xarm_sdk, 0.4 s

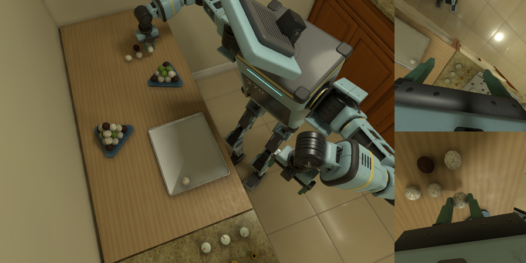R 224 -668 62, 0 -1 -100, -95 31 0, 33. L 380 293 325, 0 0 -100, 0 100 0, 110. Base. Camera 772 315 1151, -32 -35 -88, -74 68 -1
right.set_servo_cartesian([224.0, -667.6, 62.1, -179.9, -0.3, -107.8])
right.set_gripper_position(251)
left.set_servo_cartesian([380.1, 292.8, 324.9, -180.0, -0.1, -180.0])
left.set_gripper_position(850)
base.move(0.0, 0.0, 0.0)

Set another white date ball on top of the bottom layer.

right.set_servo_cartesian([229.0, -589.2, 99.9, -180.0, 0.0, -121.6])
right.set_gripper_position(240)
left.set_servo_cartesian([380.2, 293.0, 325.0, -179.9, 0.0, -180.0])
